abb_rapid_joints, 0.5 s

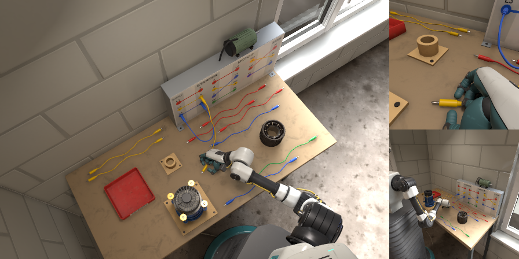R joints -7 21 107 33 -52 30, 450 -259 -3, 16 51 -84, 96 -28 1, 11, tips 17 28 106, 17 65 108, 6 43 74, -10 40 66, -21 39 59. Torso joints 422. Base. Camera 215 75 1418, 25 -30 -92, -84 -54 -5
MoveAbsJ [-6.5,21.3,107.1,33.2,-52.5,30.0], vmax, fine, tool0;
g_MoveTo 10.9;
Set_thumb [17.5,28.4,106.0];
Set_index [17.4,65.5,108.0];
Set_middle [6.4,43.1,73.9];
Set_ring [-9.6,40.0,65.5];
Set_little [-21.4,39.2,59.5];
Set_torso [422.4];
Set_base [0.0,0.0,0.0];

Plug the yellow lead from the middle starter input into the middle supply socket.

MoveAbsJ [-6.5,21.9,108.6,33.2,-54.0,31.5], vmax, fine, tool0;
g_MoveTo 11.4;
Set_thumb [17.4,28.1,106.2];
Set_index [17.3,65.3,108.1];
Set_middle [6.4,43.2,74.1];
Set_ring [-10.6,40.2,66.6];
Set_little [-20.7,39.2,58.9];
Set_base [0.0,-0.1,0.0];
